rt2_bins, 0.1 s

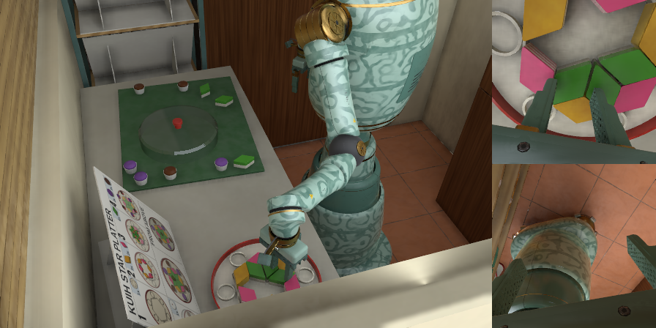R 293 -175 -7, 0 1 -100, 0 -100 -1, 110. L -106 657 47, 0 0 -100, 98 -22 0, 38. Base. Camera -429 1288 1034, 41 -61 -67, -83 -56 0

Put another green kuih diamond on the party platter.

0 128 128 128 128 128 128 0 140 120 131 128 128 122 168 128 128 128
